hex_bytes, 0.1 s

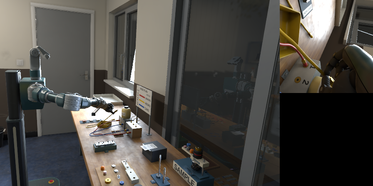R -190 529 1630, 75 59 29, -36 1 93, 0, tips 18 38 107, 19 53 108, 6 45 63, -11 43 56, -22 41 51. Base. Camera 653, 1 20 98, 100 -5 0

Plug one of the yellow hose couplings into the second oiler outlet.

8517E585F7D786880EFE87FD7F3807800800800800800800800800800800800800800800800
